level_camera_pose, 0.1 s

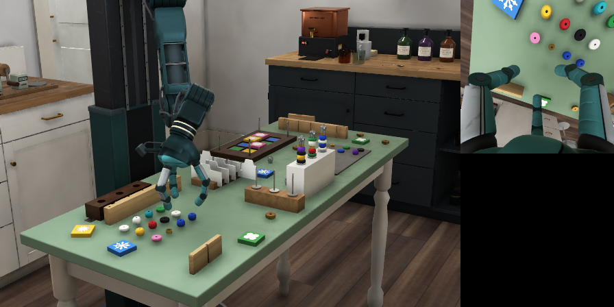R -130 529 1316, -2 100 1, 61 1 79, 69, tips 0 -42 152, 37 21 153, -37 22 153. Base. Camera 644, -1 30 95, 100 2 0
R467632579498600501561501579069t500500500i500500500m500500500 B500500500

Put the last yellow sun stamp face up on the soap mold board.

R450636579498600500569501572069i501500500
